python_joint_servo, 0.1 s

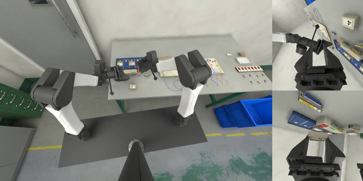R joints 17 25 117 -14 80 -13, 531 -139 79, 70 39 -60, -53 84 -7, 54. L joints 21 24 125 -32 33 43, 392 -2 152, 15 -96 -24, 38 28 -88, 36. Camera 16 -9 706, 44 -6 -89, -14 -99 0
right.servo_j([0.290, 0.445, 2.035, -0.252, 1.397, -0.220])
right.gripper.move(0.054)
left.servo_j([0.375, 0.419, 2.175, -0.566, 0.578, 0.746])
left.gripper.move(0.036)

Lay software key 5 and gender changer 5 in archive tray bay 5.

right.servo_j([0.273, 0.599, 1.789, -0.093, 1.539, -0.054])
right.gripper.move(0.044)
